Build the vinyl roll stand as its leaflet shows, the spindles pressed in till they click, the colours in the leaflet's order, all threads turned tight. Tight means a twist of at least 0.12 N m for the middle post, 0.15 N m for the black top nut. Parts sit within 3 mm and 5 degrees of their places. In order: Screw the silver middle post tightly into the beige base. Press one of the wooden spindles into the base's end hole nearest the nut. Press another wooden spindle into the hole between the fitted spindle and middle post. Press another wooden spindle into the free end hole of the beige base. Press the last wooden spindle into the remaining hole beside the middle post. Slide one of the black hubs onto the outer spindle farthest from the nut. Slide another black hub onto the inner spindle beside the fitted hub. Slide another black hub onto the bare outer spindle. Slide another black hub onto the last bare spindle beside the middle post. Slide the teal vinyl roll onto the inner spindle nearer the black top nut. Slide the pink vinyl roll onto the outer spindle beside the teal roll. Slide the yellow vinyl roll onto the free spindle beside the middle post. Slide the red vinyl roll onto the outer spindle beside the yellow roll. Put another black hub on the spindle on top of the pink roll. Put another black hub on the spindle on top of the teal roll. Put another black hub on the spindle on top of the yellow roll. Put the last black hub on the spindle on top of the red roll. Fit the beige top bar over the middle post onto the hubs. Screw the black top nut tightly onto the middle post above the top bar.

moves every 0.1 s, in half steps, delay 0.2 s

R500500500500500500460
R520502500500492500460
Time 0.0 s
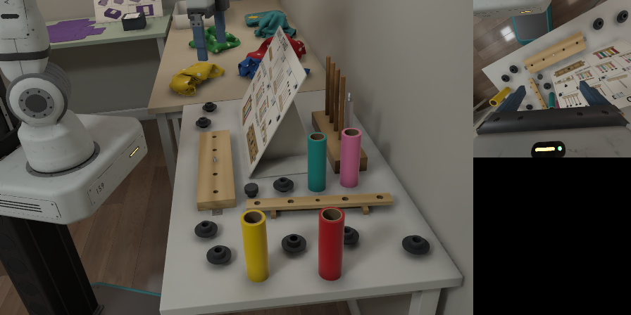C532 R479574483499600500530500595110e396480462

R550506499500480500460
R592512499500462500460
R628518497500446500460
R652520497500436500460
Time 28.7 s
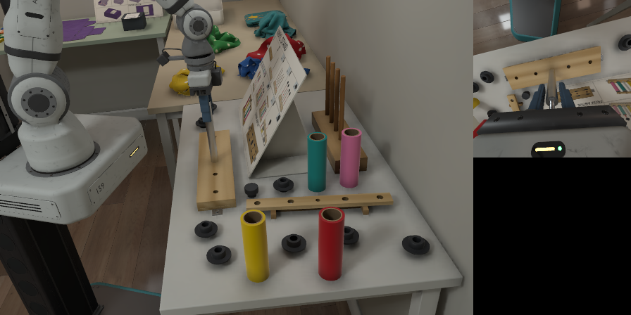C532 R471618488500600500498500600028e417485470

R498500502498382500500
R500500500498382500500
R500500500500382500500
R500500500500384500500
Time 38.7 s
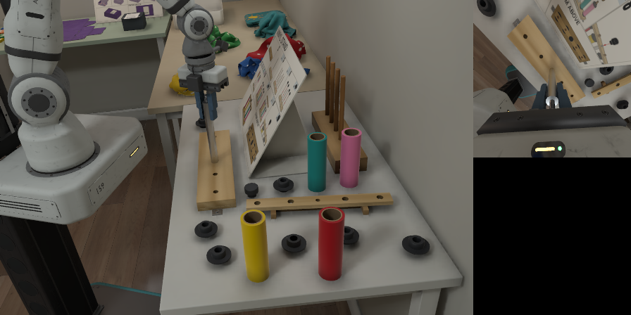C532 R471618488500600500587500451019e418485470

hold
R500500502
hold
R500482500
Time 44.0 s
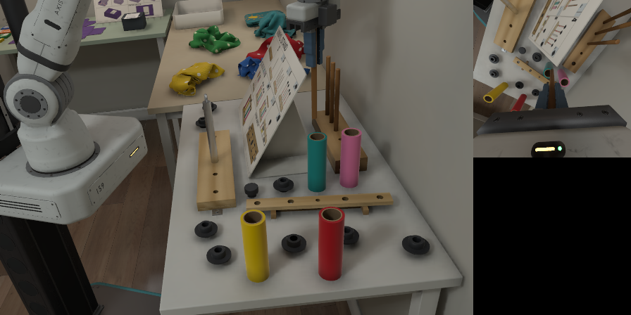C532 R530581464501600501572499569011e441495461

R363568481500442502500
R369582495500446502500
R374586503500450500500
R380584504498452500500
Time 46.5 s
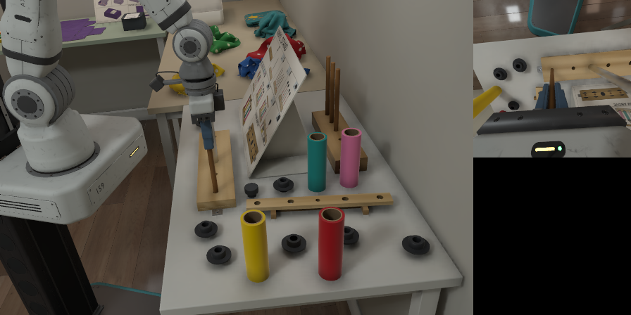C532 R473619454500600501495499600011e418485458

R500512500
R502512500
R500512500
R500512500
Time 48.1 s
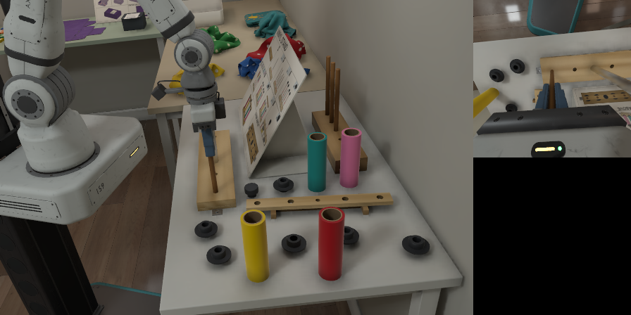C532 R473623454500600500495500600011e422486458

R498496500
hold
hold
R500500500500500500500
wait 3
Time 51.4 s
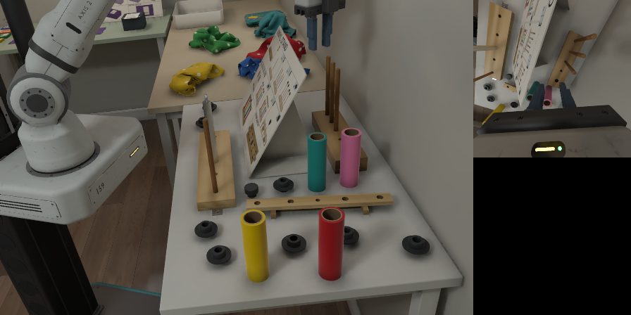C532 R544586503499600499589502546030e456509479

R526536518500516498500
R515520511500508498500
R509512505500504498500
hold
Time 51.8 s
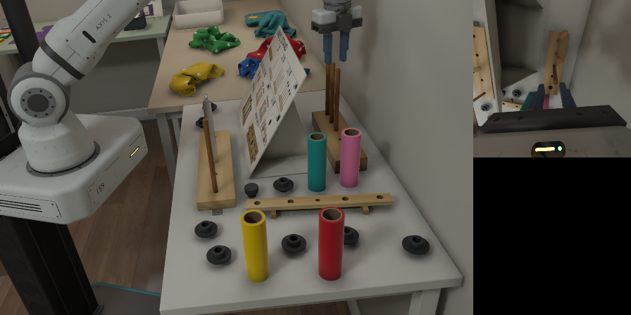C532 R553598510499600500596501528030e466521483

hold
hold
R500536498
R500572498
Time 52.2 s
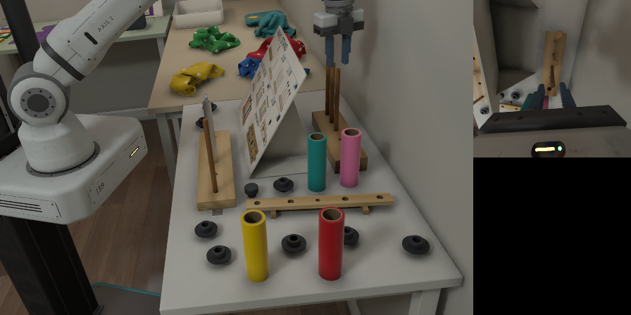C532 R554599510500600500596500526030e467523484

R502596498
R502590498
R500572498
R500550500500500500470
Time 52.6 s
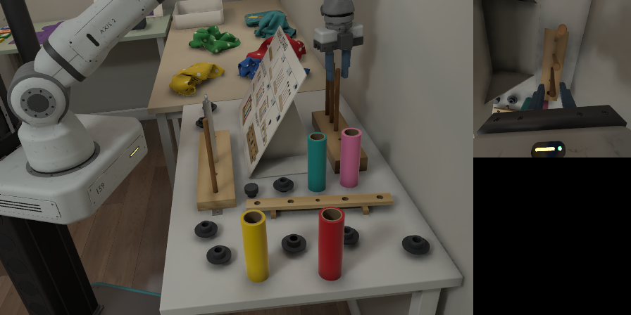C532 R554611510500600500596500526030e469526484

R500526500
hold
hold
hold
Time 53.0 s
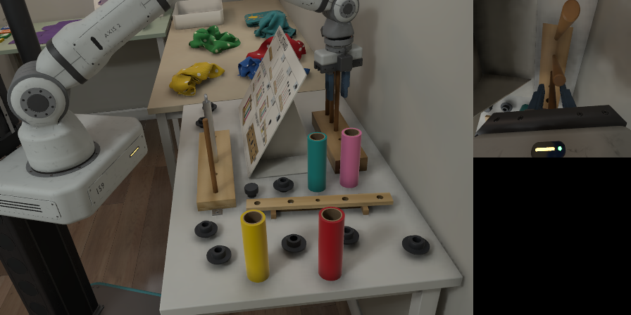C532 R554623510500600500596501526030e472530485

hold
R500494500
R500466500
R500432500
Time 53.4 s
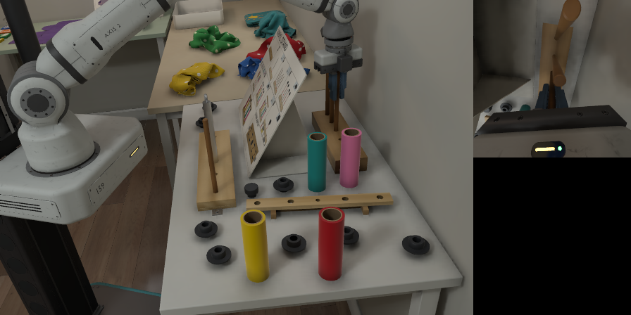C532 R554622510500600500596500526011e471530485

R497406494
R496400480500494500500
R494404444500482500500
R489414409500470502500
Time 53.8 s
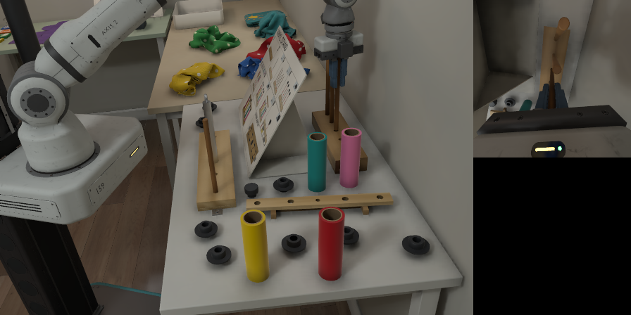C532 R554611510500600500596500526011e469526484

R478420380500462502500
R465424371500454500500
R439434375500448500500
R410448386498446500500
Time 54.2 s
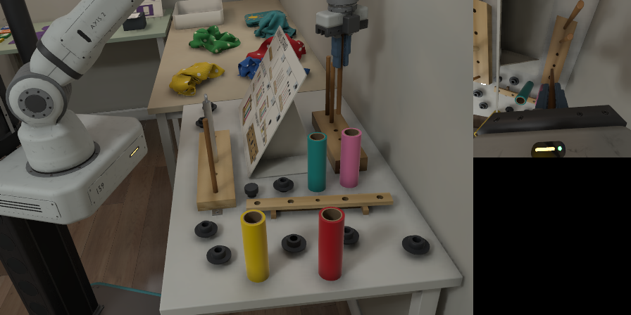C532 R553593494500600500590500543011e463516475

R380474409498446502500
R361496434498446502500
R349518459500446502500
R345532479500448500500
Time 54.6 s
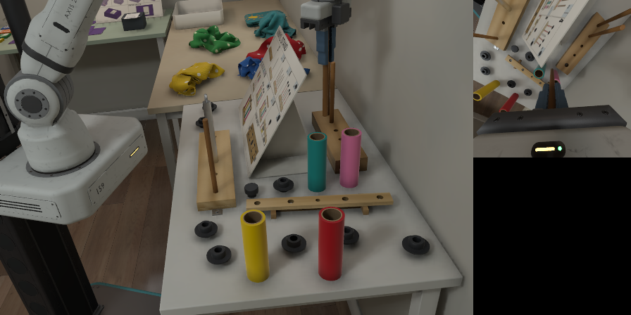C532 R537583471500600500569500573011e447499464

R345548499498450500500
R351558513498450502500
R358568528500448502500
R369572537500450502500
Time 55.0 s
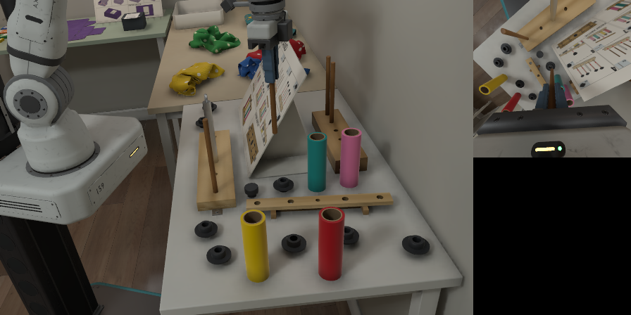C532 R506589464501600500538499592011e423486461

R387570539500458502500
R413564535500468502500
R448556521500480502500
R473546511500490500500
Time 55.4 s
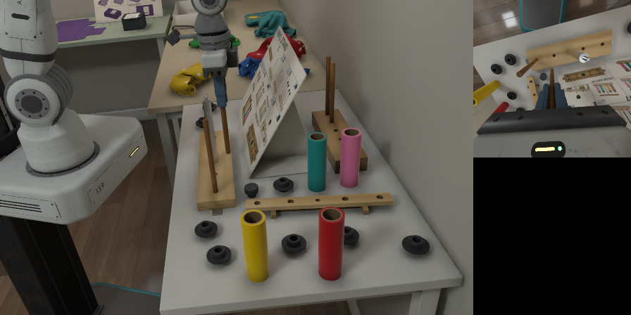C532 R479603470500600500505500600011e410482463

R490532505500496500500
R496520502
R500508500
hold
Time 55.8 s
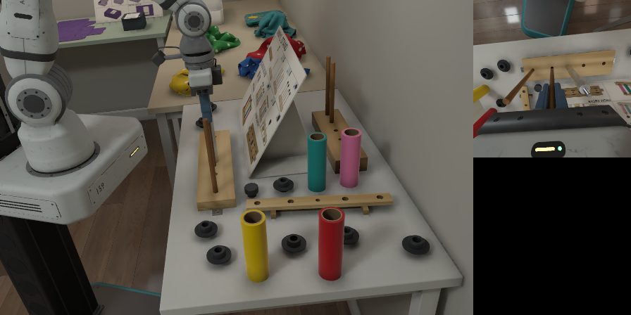C532 R472612473500600500495500600011e412483464

hold
hold
R500502500
R500506500
R500510500502500500500
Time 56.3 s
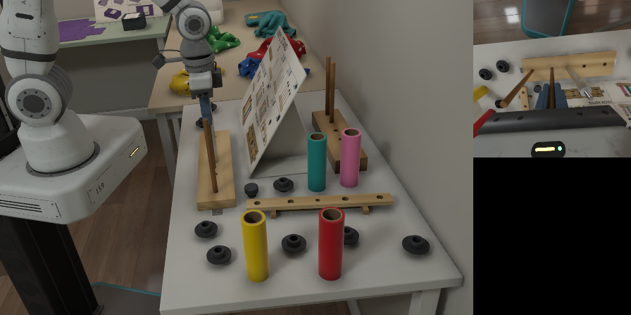C532 R472613473500600500495500600011e413483464

R500512498
R500514498
R500512498
R500512500
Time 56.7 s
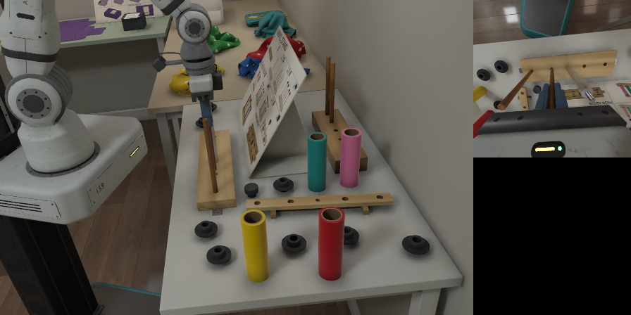C532 R472615473500600501495499600011e414484464

R500512500
R500512500
R500512500
R500512500
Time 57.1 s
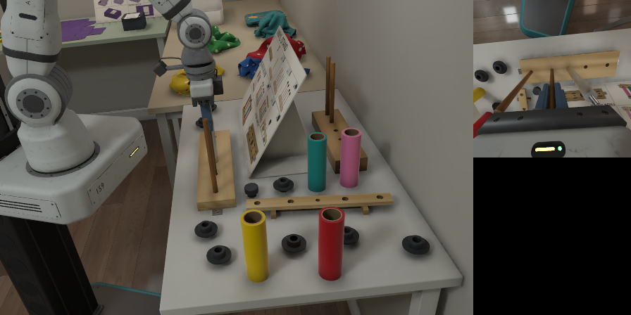C532 R472618473500600501495499600011e417484464

R500512500
R500512500
R500512500
R500512500
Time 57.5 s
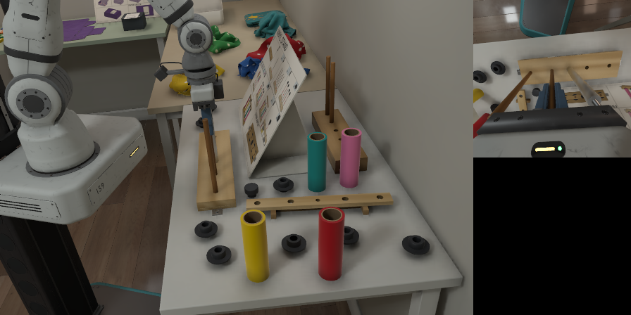C532 R472620473500600501495499600011e419485465

R500512500
R500514500
R500518500
R500522500
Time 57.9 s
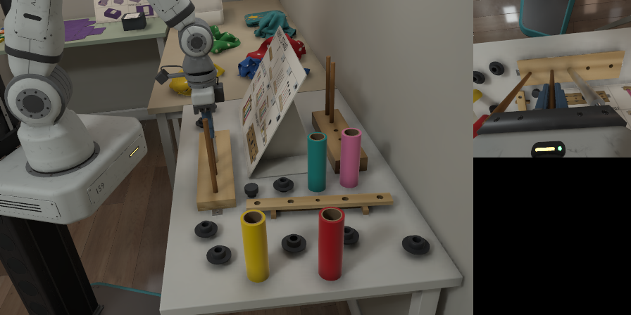C532 R472622473500600500495500600011e421486465

R500526500
R502498500
R500494500
hold
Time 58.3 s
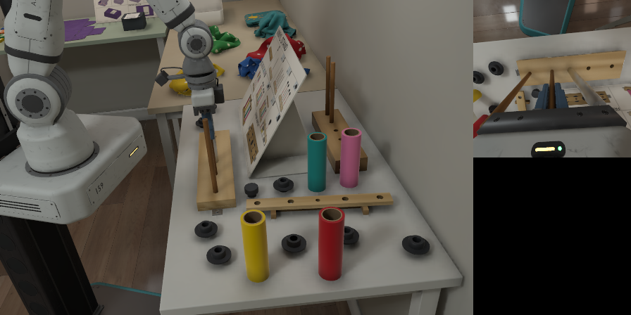C532 R472623473500600500495500600011e422486465

hold
hold
hold
R500492500
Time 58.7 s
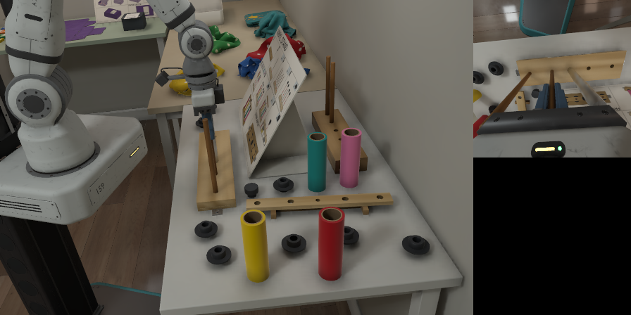C532 R472623473500600500495500600011e422486465

hold
R500490500
hold
hold
R500500500500500500500
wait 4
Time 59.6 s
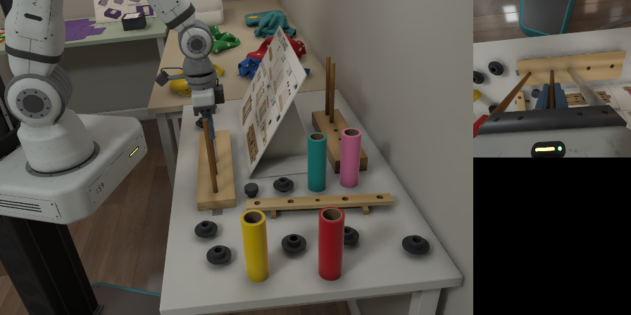C532 R472623473500600500495500600011e422486465

hold
hold
hold
R500500500500500500519
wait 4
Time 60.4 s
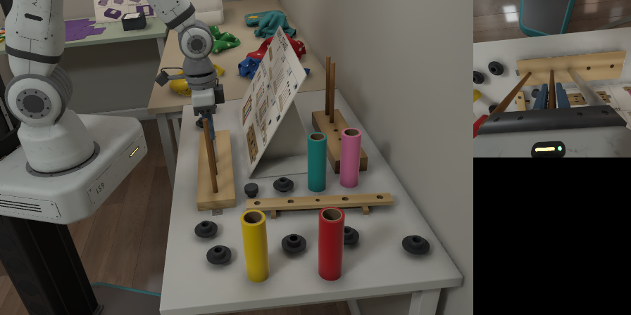C532 R472623473500600500495500600021e422486465

hold
R500490500
R500454500
R500414500
R502386502500502500500
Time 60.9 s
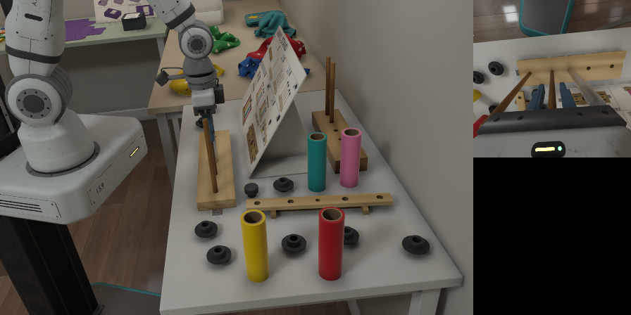C532 R472622473500600500495500600030e421486465

R513384509500508500500
R547406527500520500500
R579430546500534502500
R609444563500546502500
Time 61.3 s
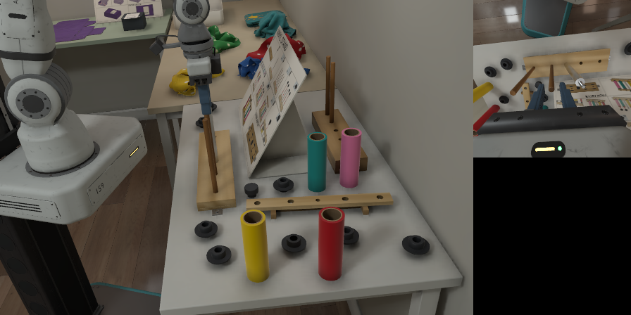C532 R473603474501600500497500600030e405481463

R624446572500554500500
R626444576500556500500
R626444576500556500500
R628448576502556500500
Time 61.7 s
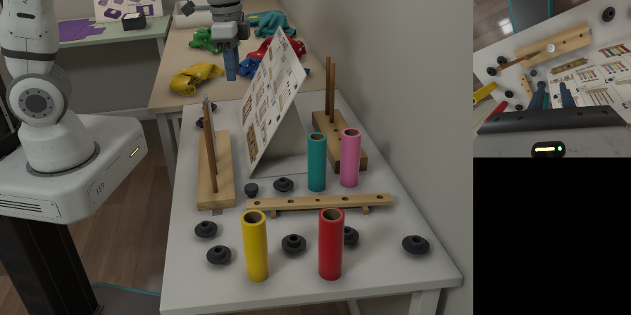C532 R492589485500600500526500597030e414484466

R630458575502558498500
R630480577502562498500
R630508577500564498500
R624544574500564498500
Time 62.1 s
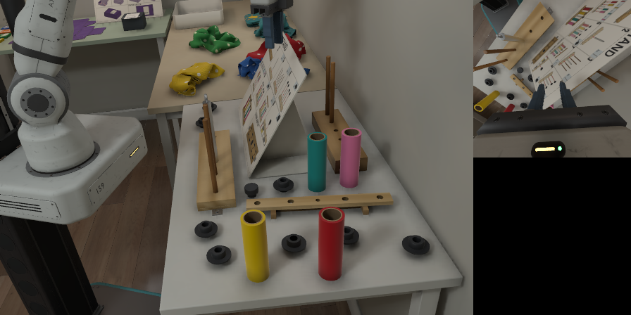C532 R518579501499600500561500579030e433492474

R611568565502560498500
R588578552502550498500
R566572538502538498500
R543556524500526498500
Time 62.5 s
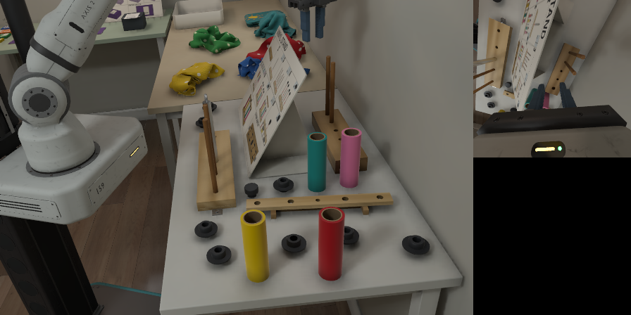C532 R542585516500600500589501545030e456510485

R528538515500518500500
R517520508502510500500
R511512505502506498500
R504506502500502498500
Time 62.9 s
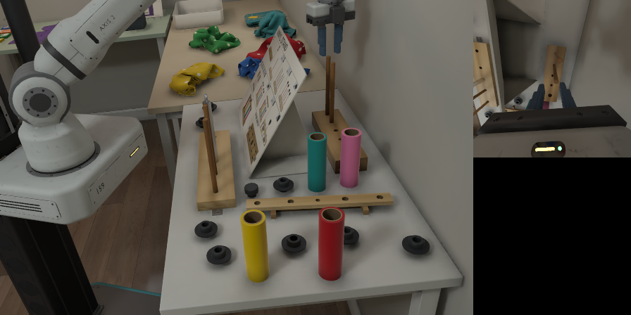C532 R552597522500600500597501526030e466524489

hold
hold
hold
hold
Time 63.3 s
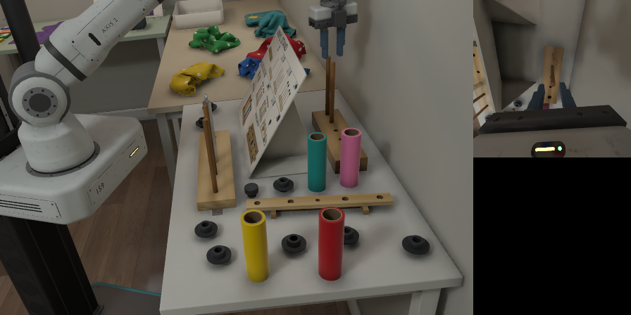C532 R553598523500600500597500523030e467526490

hold
R500526500
R500552498
R502576498
R504580498
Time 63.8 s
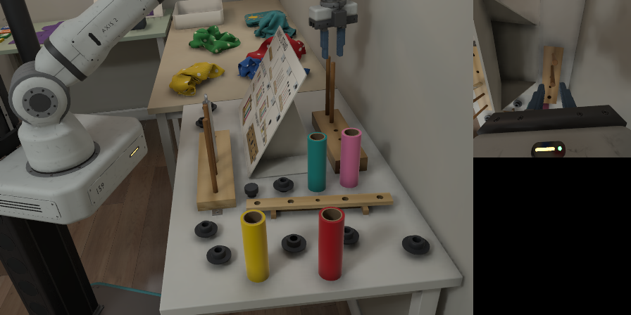C532 R553600523500600500597500523030e467526490

R500576498
R500560500
R500544500
R500532500500500502470
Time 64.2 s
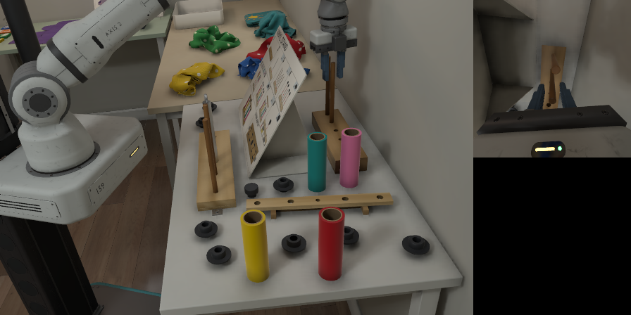C532 R554615522500600500597500523030e470531491

R500518500
hold
hold
hold
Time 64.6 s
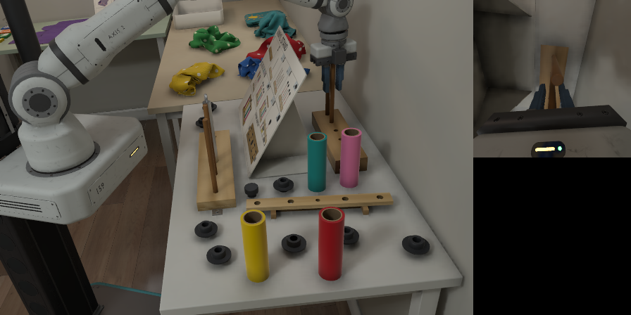C532 R554622522499600500597501523021e472534491

hold
R498494500
R500466500
R498432500
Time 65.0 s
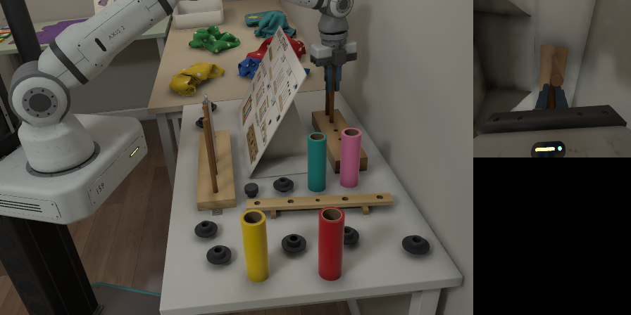C532 R554622522499600500597501523011e472534491

R498404500
R492392499500494500500
R476378500500482500500
R460364500500470500500
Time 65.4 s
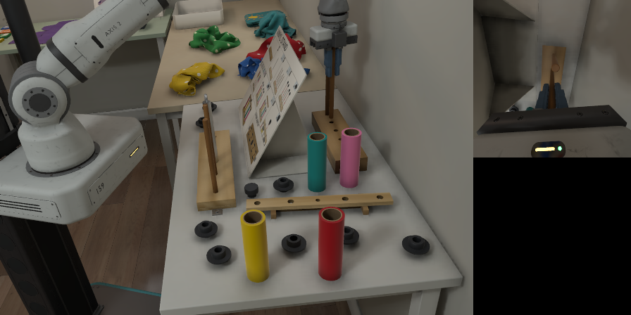C532 R554608522499600500597501523011e470530490

R448354499500464500500
R444352500500460500500
R444352500500458500500
R440354500500456502500
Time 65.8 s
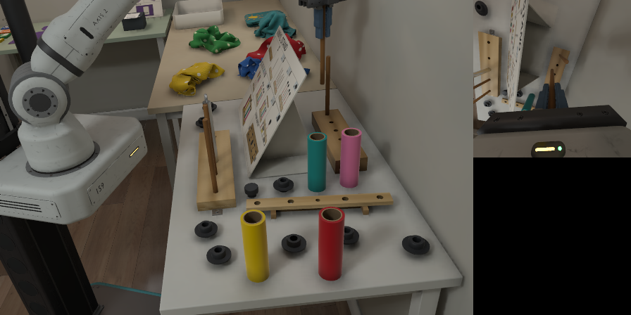C532 R546581522500600500590500543011e461517488

R432370501498456502500
R424396502498456502500
R420450502500458500500
R416506500500462500500
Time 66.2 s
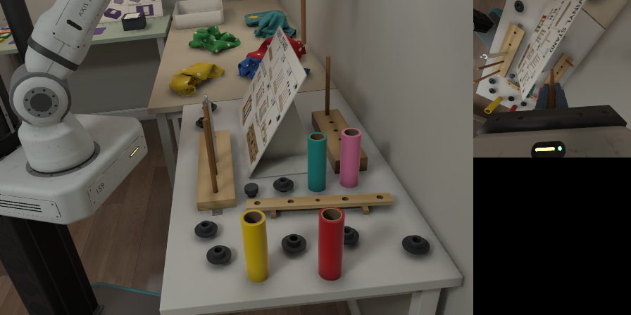C532 R533553522500600500573500569011e450505486

R408562501500462502500
R398594502500460502500
R392612503500460500500
R392616501500460500500
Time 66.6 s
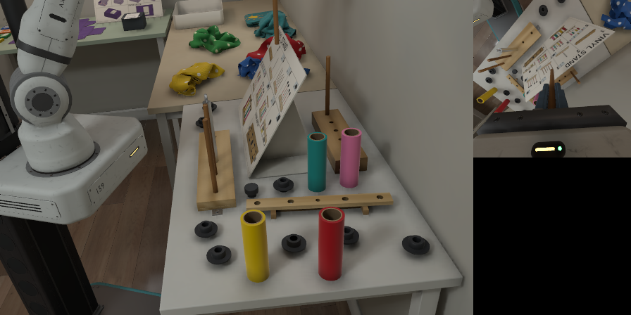C532 R515557522499600500551500586011e434494482

R392618501500460500500
R394618501500460502500
R394616501500462502500
R396614500500462502500
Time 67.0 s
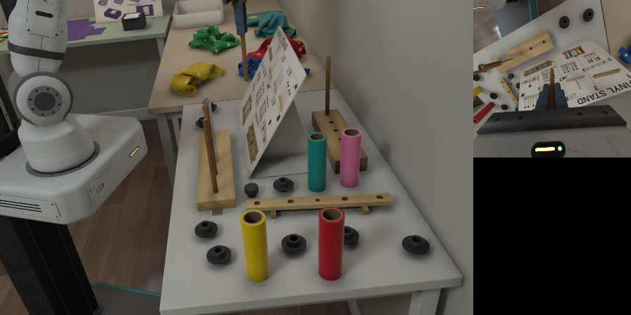C532 R493580522500600500525500597011e420487478

R410604501500468500500
R428592501500474500500
R456570500500484502500
R478552500500492502500
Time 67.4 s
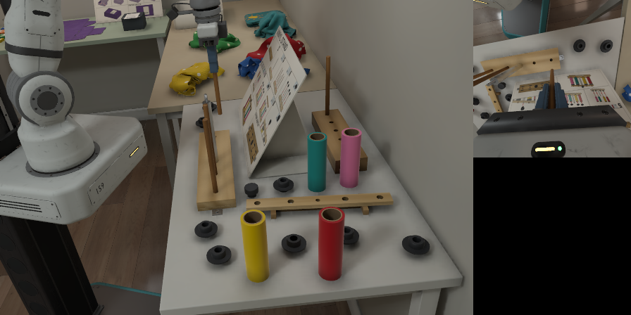C532 R474602522500600500501500600011e415485479

R494532501
R498520500
hold
hold
